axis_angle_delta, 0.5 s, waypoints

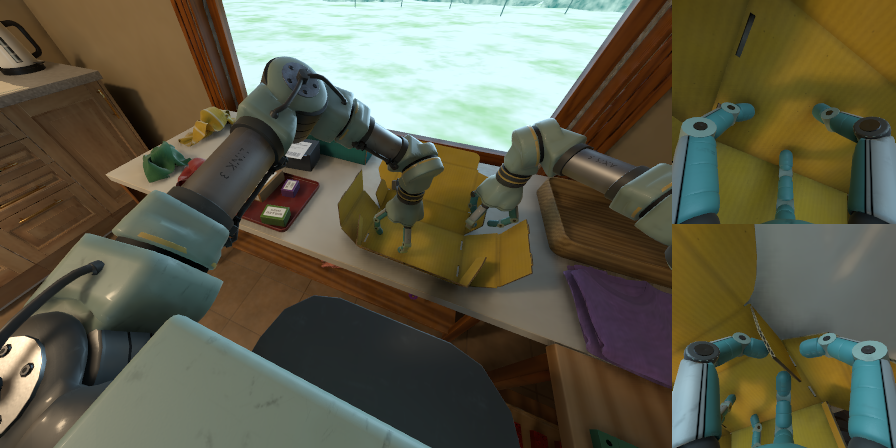R 628 -170 62, 6 -1 -100, -89 -45 -5, 38, tips 0 -26 133, 24 14 133, -24 13 132. L 529 27 17, 0 0 -100, 85 -53 0, 73, tips 0 45 147, 39 -23 146, -39 -19 146. Base. Head 23 49. Camera 95 30 523, 61 26 -75, 39 -92 0

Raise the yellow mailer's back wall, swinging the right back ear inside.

right position: 0.1 0.0 -0.1; rotation: -0.22 0.97 -0.09 0.1; gripper: 2.3; thumb: 0.0 0.7 0.0; index: -0.8 -0.5 0.0; middle: 0.7 -0.4 0.0
left position: 0.0 0.1 -1.1; rotation: -0.99 0.00 -0.15 0.6; gripper: 7.2; thumb: 0.0 0.0 0.0; index: 0.1 0.2 0.1; middle: 0.1 -0.1 0.2
base: 0.0 0.0 0.0
head: -0.1 0.0
